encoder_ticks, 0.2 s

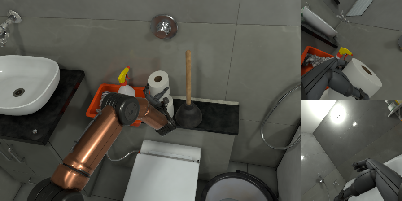R joints 26 26 18 117 117 57 -82, 543 -108 481, 23 97 5, 96 -23 15, 81, tips 13 -10 103, 18 89 104, 3 90 105, -11 90 102. L joints 72 57 7 80 46 -81 66, 146 814 219, 15 99 1, 99 -15 3, 81, tips 13 7 104, 17 -86 105, 3 -87 105, -11 -87 104. Torso joints 20. Camera 411 -1 1089, -24 62 -74, 97 23 -11
2349,2347,2252,3383,3378,2697,1115,81,13,-10,103,18,89,104,3,90,105,-11,90,102,2871,2693,2125,2955,2574,1122,2794,81,13,7,104,17,-86,105,3,-87,105,-11,-87,104,20

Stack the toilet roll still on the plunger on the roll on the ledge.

2349,2348,2251,3383,3378,2698,1115,81,13,-10,103,18,89,104,3,90,105,-11,90,102,2871,2743,2122,2913,2567,1120,2801,67,14,-37,103,17,-59,107,3,-74,106,-11,-78,105,19
